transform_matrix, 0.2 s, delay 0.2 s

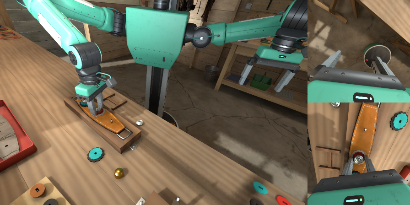R 579 -93 63, 0 0 -100, 100 -2 0, 37. L 414 474 216, 0 0 -100, 0 -100 0, 110. Base. Camera 938 207 430, -78 -16 -60, -27 96 8
right matrix: 0.021 1.000 -0.002 0.579 1.000 -0.021 0.003 -0.093 0.003 -0.002 -1.000 0.063; gripper: 0.037
left matrix: 1.000 0.000 -0.002 0.414 0.000 -1.000 -0.001 0.474 -0.002 0.001 -1.000 0.216; gripper: 0.110
base: 0.000 0.000 0.000

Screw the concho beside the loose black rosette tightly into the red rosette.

right matrix: 0.139 0.990 -0.001 0.579 0.990 -0.139 0.002 -0.094 0.002 -0.001 -1.000 0.064; gripper: 0.042
left matrix: 1.000 0.000 -0.001 0.414 0.000 -1.000 -0.001 0.474 -0.001 0.001 -1.000 0.216
